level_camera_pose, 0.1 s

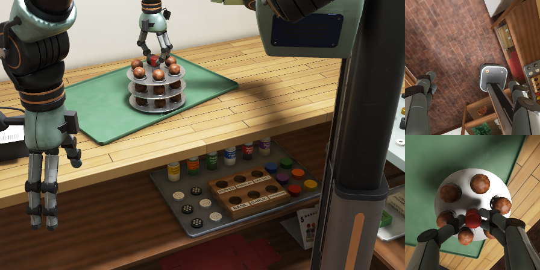R -150 602 1436, 0 100 0, 87 0 -50, 22, tips 0 -20 145, 12 19 146, -12 19 146. L -220 467 608, 0 100 0, 9 0 100, 126, tips 0 75 145, 12 -74 147, -12 -74 147. Base. Camera 1620, 0 52 85, 100 1 0
R462651609500600500587500450022t500500500i500500500m500500500 L445617402500600500509500600126t500500500i500500500m500500500 B500500500

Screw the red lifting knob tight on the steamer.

R462650609500600500553500415007t500509497i500494498m500494498
